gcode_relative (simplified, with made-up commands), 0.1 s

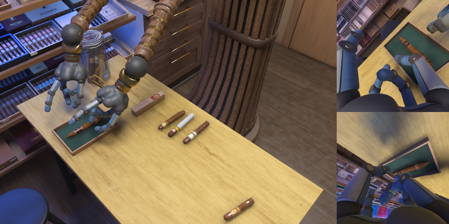R 843 -173 849, 37 21 -91, -12 98 18, 22, tips 0 -24 179, -26 0 113, 0 18 180, -109 0 179. L 840 -8 850, 65 -21 -73, -12 -98 18, 25, tips 0 19 179, 110 0 179, 0 -25 179, 26 0 113. Camera 1186 754 1703, -49 -50 -71, -71 70 0

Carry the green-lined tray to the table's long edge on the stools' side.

T1 G91 G1 X-3.7 Y0.1 Z15.8 A0.0 B0.0 C0.0 S25.3
T2 G91 G1 X-3.3 Y0.4 Z15.7
